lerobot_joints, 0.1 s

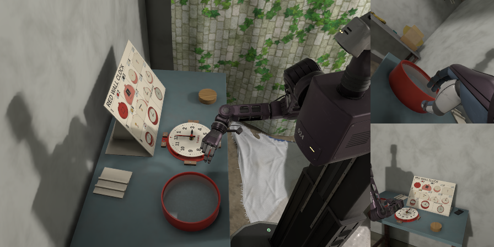R joints -27 22 24 102 101 -63 -88, 319 -237 92, 39 41 -83, 57 60 56, 26, tips 12 20 104, 20 59 105, 5 59 106, -8 34 56, -18 33 50. Torso joints 886. Base. Camera 634 483 1092, -20 -67 -72, -96 27 1
{"j1.pos": -27.3, "j2.pos": 21.6, "j3.pos": 23.5, "j4.pos": 102.1, "j5.pos": 101.3, "j6.pos": -62.5, "j7.pos": -87.6, "grip.pos": 32, "thumb_x.pos": 12.5, "thumb_y.pos": 20.2, "thumb_z.pos": 104.3, "index_x.pos": 19.7, "index_y.pos": 58.7, "index_z.pos": 104.9, "middle_x.pos": 5.4, "middle_y.pos": 58.9, "middle_z.pos": 105.7, "ring_x.pos": -8.2, "ring_y.pos": 33.6, "ring_z.pos": 55.8, "little_x.pos": -17.8, "little_y.pos": 33.0, "little_z.pos": 49.9, "t1.pos": 886.1, "forward.pos": 0.0, "left.pos": 0.0, "turn_left.pos": 0.0}

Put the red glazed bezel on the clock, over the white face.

{"j1.pos": -23.6, "j2.pos": 19.0, "j3.pos": 21.1, "j4.pos": 98.6, "j5.pos": 102.7, "j6.pos": -63.0, "j7.pos": -91.2, "grip.pos": 34, "thumb_x.pos": 12.3, "thumb_y.pos": 19.4, "thumb_z.pos": 104.4, "index_x.pos": 19.7, "index_y.pos": 58.3, "index_z.pos": 105.0, "middle_x.pos": 5.3, "middle_y.pos": 58.9, "middle_z.pos": 104.9, "ring_x.pos": -8.5, "ring_y.pos": 33.7, "ring_z.pos": 55.4, "little_x.pos": -17.8, "little_y.pos": 32.9, "little_z.pos": 49.7, "t1.pos": 886.2, "forward.pos": 0.0, "left.pos": 0.1, "turn_left.pos": 0.0}
